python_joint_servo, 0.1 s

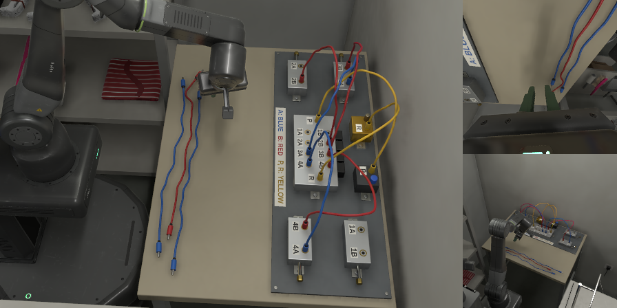R joints -10 30 83 29 72 74, 508 122 887, -12 45 -89, -97 -26 0, 20. Torso joints 329. Base. Camera 584 -811 1948, -3 57 -82, 100 5 0
arm.servo_j([-0.166, 0.531, 1.454, 0.509, 1.248, 1.292])
arm.gripper.move(0.020)
torso.move(0.329)
base.move(0.000, 0.000, 0.000)

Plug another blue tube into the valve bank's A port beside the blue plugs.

arm.servo_j([-0.113, 0.505, 1.545, 0.661, 1.214, 1.234])
